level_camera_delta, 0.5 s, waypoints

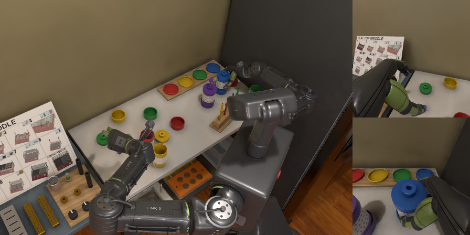R 307 1248 1347, -53 83 -17, -30 0 95, 54, tips 15 12 124, 24 80 126, 6 81 125, -10 40 65, -21 39 59. L -169 1107 860, -9 77 63, 93 28 -22, 81, tips 15 1 124, 24 -94 125, 6 -94 125, -10 -40 66, -22 -39 59. Base. Camera 2148, 4 75 66, 100 -5 0

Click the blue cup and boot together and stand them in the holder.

R505513499500501500483t507561472i497468491m499469489r500500494l501501496 L500500499500500500501t500501500i500500500m500500499r500499499l500500500 B500500500
